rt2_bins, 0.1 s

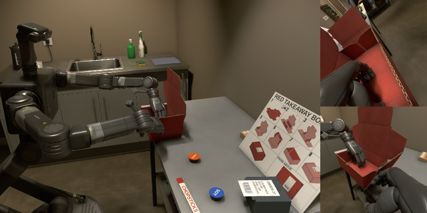R 541 -224 953, -27 52 -81, 82 56 8, 51, tips 15 20 126, 20 83 127, 4 89 125, -12 94 121, -28 94 107. L 610 38 867, 0 -1 -100, -23 97 -1, 63, tips 15 -7 124, 20 -86 125, 4 -84 125, -13 -85 121, -27 -88 109. Base. Camera 475 -1257 1530, 11 91 -40, 99 -14 -3

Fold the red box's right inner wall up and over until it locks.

0 131 130 133 123 127 140 106 128 127 128 128 128 128 128 125 128 128 124 128 128 126 129 128 128 128 128 128 128 94 128 128 128 128 128 128 128 128 128 128 128 128 128 128 128 128 128 128
